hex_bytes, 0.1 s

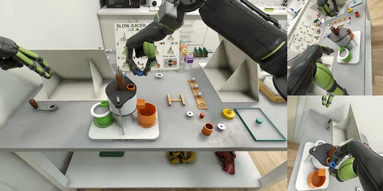R -10 224 369, -1 100 -3, -93 0 38, 12, tips 16 32 124, 24 59 125, 6 58 125, -10 42 57, -22 41 52. L -310 208 282, -1 100 0, -82 -1 -57, 96, tips 19 25 118, 22 -113 121, 4 -117 124, -9 -33 68, -19 -34 62. Base. Head 0 41. Camera 1336, 0 66 75, 100 0 0

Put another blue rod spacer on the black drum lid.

86285B80980B7FF713FFF7EF7F4804800800800800800800800800800800800800800800800800800800000800800800800800800800800800800800800800800800800800800800800
